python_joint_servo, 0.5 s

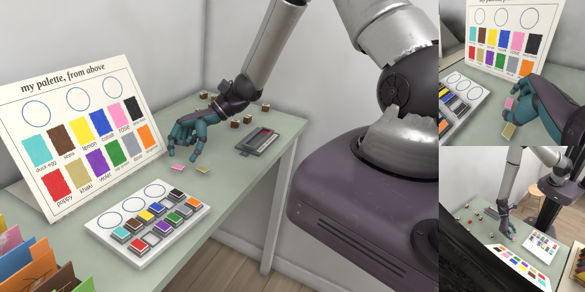R joints 23 59 9 101 -102 -43 79, 511 57 47, -26 55 -80, 91 42 -1, 26, tips 15 18 124, 15 75 125, 6 43 74, -10 40 66, -21 39 60. Torso joints 737. Base. Camera -51 503 496, 60 -62 -50, -69 -72 6
arm.servo_j([0.401, 1.034, 0.153, 1.766, -1.787, -0.755, 1.383])
arm.gripper.move(0.026)
arm.move_thumb(0.015, 0.018, 0.124)
arm.move_index(0.015, 0.075, 0.125)
arm.move_middle(0.006, 0.043, 0.074)
arm.move_ring(-0.010, 0.040, 0.066)
arm.move_little(-0.021, 0.039, 0.060)
torso.move(0.737)
base.move(0.000, 0.000, 0.000)

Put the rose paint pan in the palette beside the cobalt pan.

arm.servo_j([0.398, 1.076, 0.158, 1.740, -1.769, -0.747, 1.352])
arm.gripper.move(0.025)
arm.move_thumb(0.015, 0.020, 0.124)
arm.move_index(0.015, 0.074, 0.125)
arm.move_middle(0.006, 0.044, 0.074)
